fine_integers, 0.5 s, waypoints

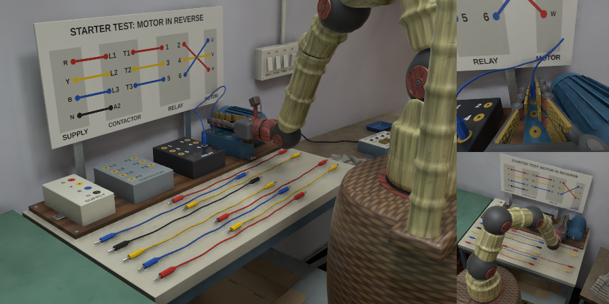R 780 -219 107, 100 -3 -6, -3 -100 -1, 11. Base. Camera -239 847 561, 63 -69 -35, -74 -67 -1
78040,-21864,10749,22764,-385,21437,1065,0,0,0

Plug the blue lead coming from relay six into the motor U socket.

77955,-21855,9811,22846,-387,21356,0,-3,7,2
